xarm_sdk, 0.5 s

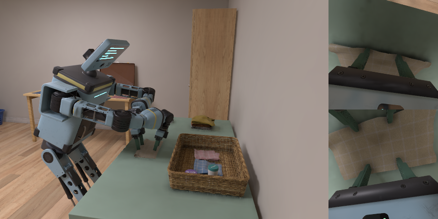R 516 6 22, -28 -1 -96, 0 100 -1, 68. L 411 2 19, 18 -2 -98, 1 100 -1, 68. Base. Camera 821 -1345 622, -18 95 -25, 98 19 1
right.set_servo_cartesian([515.6, 5.7, 21.6, -179.6, -16.3, -179.9])
right.set_gripper_position(522)
left.set_servo_cartesian([411.3, 1.7, 18.5, -179.2, 10.4, 179.3])
left.set_gripper_position(528)
base.move(0.0, 0.0, 0.0)

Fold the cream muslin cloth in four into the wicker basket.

right.set_servo_cartesian([514.4, 5.8, 17.2, -179.6, -16.3, -179.9])
left.set_servo_cartesian([411.5, 1.7, 13.6, -179.2, 10.4, 179.4])
